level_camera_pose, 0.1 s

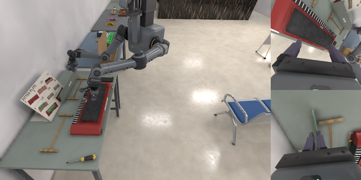R -684 971 1451, -12 99 1, 99 12 -4, 14. L -323 789 869, -33 85 40, -28 -50 82, 94. Base. Camera 1100, 1 66 76, 100 -1 0
R329743613488599501599512496014 L419697467467585540472450582094 B500500500

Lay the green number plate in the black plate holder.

R329743606488599500599512495014
